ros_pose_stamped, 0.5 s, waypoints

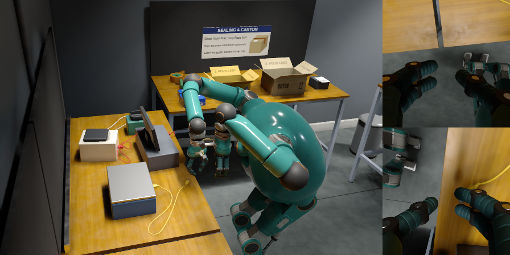R 389 86 79, -4 -2 -100, 94 35 -4, 20, tips 0 -19 146, 12 18 147, -12 18 147. L 352 370 279, 2 1 -100, 1 -100 -1, 22, tips 0 20 145, 12 -19 147, -12 -19 147. Base. Camera 605 1421 1050, -12 -87 -48, -99 11 4
right_pose: {position: {x: 0.3891, y: 0.0864, z: 0.0791}, orientation: {x: -0.571, y: -0.820, z: 0.020, w: 0.010}}
right_gripper: {position: 0.0200}
right_thumb: {thumb_x: 0.0000, thumb_y: -0.0189, thumb_z: 0.1456}
right_index: {index_x: 0.0115, index_y: 0.0182, index_z: 0.1468}
right_middle: {middle_x: -0.0115, middle_y: 0.0180, middle_z: 0.1466}
left_pose: {position: {x: 0.3517, y: 0.3701, z: 0.2793}, orientation: {x: -1.000, y: -0.006, z: -0.008, w: 0.004}}
left_gripper: {position: 0.0222}
left_thumb: {thumb_x: 0.0000, thumb_y: 0.0202, thumb_z: 0.1453}
left_index: {index_x: 0.0115, index_y: -0.0187, index_z: 0.1467}
left_middle: {middle_x: -0.0115, middle_y: -0.0195, middle_z: 0.1466}
base: {forward: 0.0000, left: 0.0000, turn_left: 0.000}

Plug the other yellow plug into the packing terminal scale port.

right_pose: {position: {x: 0.4205, y: 0.0832, z: 0.0766}, orientation: {x: -0.784, y: -0.621, z: 0.010, w: -0.004}}
right_thumb: {thumb_x: 0.0000, thumb_y: -0.0188, thumb_z: 0.1456}
right_index: {index_x: 0.0115, index_y: 0.0189, index_z: 0.1474}
right_middle: {middle_x: -0.0115, middle_y: 0.0179, middle_z: 0.1467}
left_pose: {position: {x: 0.3518, y: 0.3700, z: 0.2794}, orientation: {x: -1.000, y: -0.005, z: -0.008, w: 0.003}}
left_gripper: {position: 0.0223}
left_index: {index_x: 0.0115, index_y: -0.0190, index_z: 0.1465}
left_middle: {middle_x: -0.0115, middle_y: -0.0191, middle_z: 0.1464}
base: {forward: 0.0001, left: 0.0002, turn_left: 0.000}
